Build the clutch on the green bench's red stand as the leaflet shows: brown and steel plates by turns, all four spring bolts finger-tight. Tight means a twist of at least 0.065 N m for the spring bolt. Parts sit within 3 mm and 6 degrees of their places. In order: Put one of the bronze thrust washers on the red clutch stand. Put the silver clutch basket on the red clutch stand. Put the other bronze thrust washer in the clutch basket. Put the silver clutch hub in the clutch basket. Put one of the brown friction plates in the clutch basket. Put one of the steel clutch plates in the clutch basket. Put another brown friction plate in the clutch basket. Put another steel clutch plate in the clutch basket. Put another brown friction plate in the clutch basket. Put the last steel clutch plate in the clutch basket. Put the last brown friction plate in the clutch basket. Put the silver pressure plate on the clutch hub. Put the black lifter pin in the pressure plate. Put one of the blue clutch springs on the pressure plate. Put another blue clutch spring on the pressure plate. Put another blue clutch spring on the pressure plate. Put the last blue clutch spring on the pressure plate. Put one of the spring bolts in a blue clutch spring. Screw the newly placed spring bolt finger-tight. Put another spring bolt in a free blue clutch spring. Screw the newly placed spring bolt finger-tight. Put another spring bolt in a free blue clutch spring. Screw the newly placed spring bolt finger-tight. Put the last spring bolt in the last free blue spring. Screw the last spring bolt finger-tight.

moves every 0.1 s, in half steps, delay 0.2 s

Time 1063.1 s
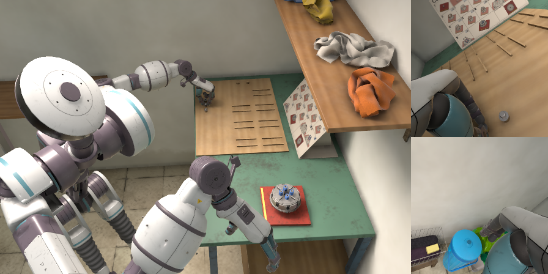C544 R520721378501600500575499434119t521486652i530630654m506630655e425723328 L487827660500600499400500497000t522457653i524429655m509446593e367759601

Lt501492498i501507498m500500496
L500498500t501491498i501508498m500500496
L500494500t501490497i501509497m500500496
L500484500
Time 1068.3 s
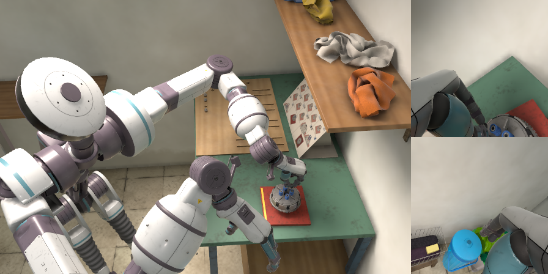C544 R520721378501600500575499434119t521486652i530630654m506630655e425723328 L574799490505599509401506489000t522455653i525429655m509444579e502728590

hold
L500500500
hold
hold
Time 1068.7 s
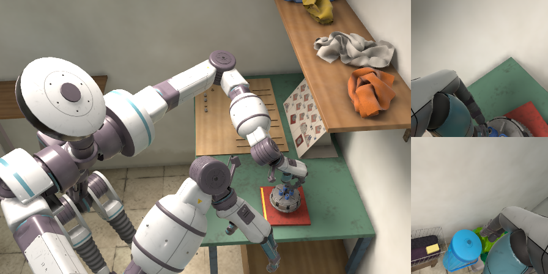C544 R520721378501600500575499434119t521486652i530630654m506630655e425723328 L575800489505600508401506489000t522455653i525429655m509444579e505722588

hold
L498504499492500498500
L497510501485500499500
L496514503
L501508503494500499500
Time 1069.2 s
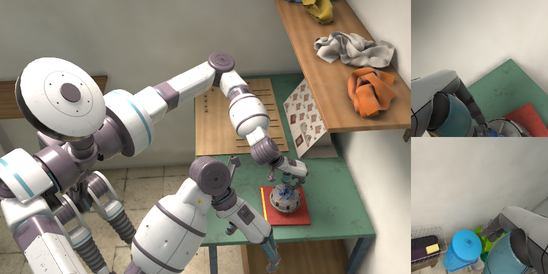C544 R520721378501600500575499434119t521486652i530630654m506630655e425723328 L575800488506600505401506488000t522455653i525429655m509444579e504725589

L501506498t503490497
L498508499
L498506499
L500508500
